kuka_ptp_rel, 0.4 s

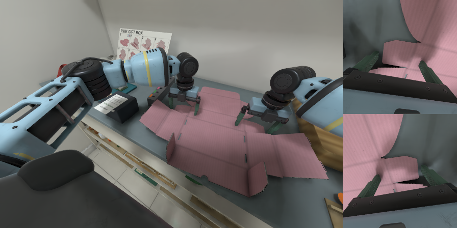R joints 123 18 -87 64 90 -92 41, 639 -118 14, 1 3 -100, 10 -99 -3, 110. L joints 126 30 -91 78 93 -90 54, 606 178 14, 0 -3 -100, 10 -99 3, 110. Torso joints 316. Base. Head 27 43. Camera 214 38 372, 65 34 -68, 46 -89 0

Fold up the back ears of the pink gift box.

R: PTP_REL {A1 0.47, A2 -0.61, A3 0.33, A4 -0.32, A5 0.12, A6 -0.54, A7 0.31}
L: PTP_REL {A1 0.43, A2 -1.45, A3 0.48, A4 -1.05, A5 0.06, A6 -0.61, A7 0.17}
